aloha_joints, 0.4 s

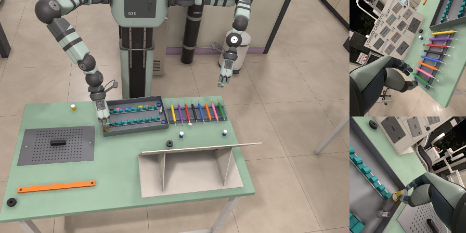R joints 106 31 38 99 21 22 -40, 553 -171 59, 0 1 -100, 98 20 0, 5, tips 13 27 104, 13 53 105, 6 37 55, -8 36 48. L joints 105 94 71 122 50 8 -86, 416 367 151, 1 2 -100, -94 34 0, 23, tips 12 -22 105, 20 -57 105, 5 -57 105, -8 -34 55. Torso joints 833. Base. Camera 1339 -84 1048, -62 17 -77, 14 98 11
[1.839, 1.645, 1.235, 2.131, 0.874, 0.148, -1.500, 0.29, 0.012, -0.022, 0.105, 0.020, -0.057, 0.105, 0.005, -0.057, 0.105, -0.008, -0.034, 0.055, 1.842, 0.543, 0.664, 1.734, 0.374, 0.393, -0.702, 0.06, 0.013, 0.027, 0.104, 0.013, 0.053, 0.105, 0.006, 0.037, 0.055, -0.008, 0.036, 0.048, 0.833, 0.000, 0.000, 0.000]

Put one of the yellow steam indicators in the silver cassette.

[1.839, 1.644, 1.235, 2.131, 0.874, 0.149, -1.499, 0.29, 0.012, -0.021, 0.105, 0.020, -0.057, 0.105, 0.005, -0.058, 0.105, -0.008, -0.034, 0.055, 1.823, 0.547, 0.653, 1.726, 0.342, 0.410, -0.721, 0.00, 0.014, 0.035, 0.102, 0.014, 0.046, 0.103, 0.005, 0.037, 0.055, -0.008, 0.036, 0.048, 0.833, 0.000, 0.000, 0.000]
